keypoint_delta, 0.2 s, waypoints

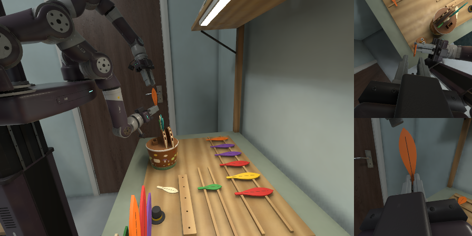R -129 208 860, 56 -18 81, 78 -22 -59, 8. L -148 78 911, 28 92 -29, -61 -6 -79, 24. Base. Camera 413, -2 30 96, 100 6 0

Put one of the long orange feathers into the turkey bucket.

R500500500506499495494502504 L504508495497500499498500499 B500500500
